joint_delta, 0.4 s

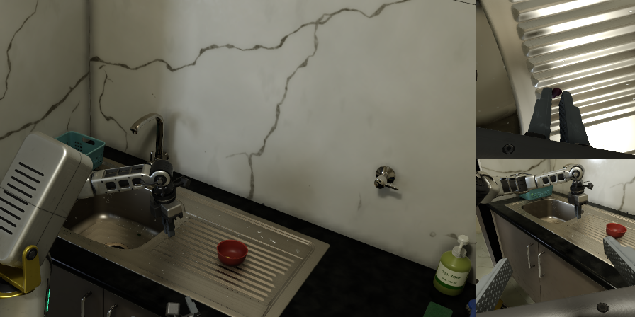R joints 42 29 -8 121 -68 83 -40, 348 -67 1080, -8 97 -22, 96 14 26, 110. L joints 43 77 -28 95 -102 97 36, 424 479 893, 16 3 -99, 41 -91 4, 11. Torso joints 314. Camera 223 -1062 2021, 21 85 -48, 98 -19 10

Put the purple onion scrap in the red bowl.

R500500500499500500499500 L669313438407341567495497
